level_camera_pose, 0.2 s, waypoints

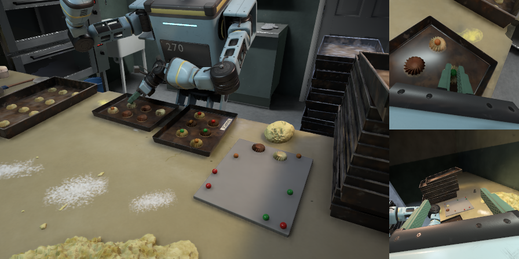R -282 33 1006, 74 7 -67, -67 -6 -74, 110. L -294 508 1128, -74 67 0, 1 1 100, 14. Base. Camera 546, 0 51 86, 100 1 0
R430508502574507433433494426110 L427627532426567500501501600014 B500500500

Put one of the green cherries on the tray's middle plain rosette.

L427628532426567500501501600013
